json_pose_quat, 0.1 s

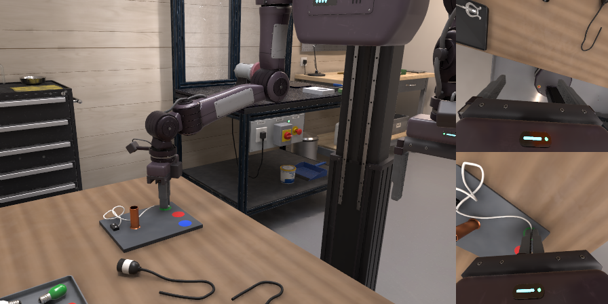R 419 -298 23, 0 0 -100, -86 -51 0, 3. L 413 331 221, 0 0 -100, 0 -100 0, 110. Base. Camera 996 440 450, -71 -64 -29, -67 74 1
{"right": {"position": [0.419, -0.298, 0.023], "rotation": [0.001, -0.868, 0.496, -0.001], "gripper": 0.003}, "left": {"position": [0.413, 0.331, 0.221], "rotation": [0.001, 1.000, 0.000, -0.001], "gripper": 0.110}, "base": [0.000, 0.000, 0.000]}

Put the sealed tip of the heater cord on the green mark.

{"right": {"rotation": [0.001, -0.868, 0.497, -0.001], "gripper": 0.030}}
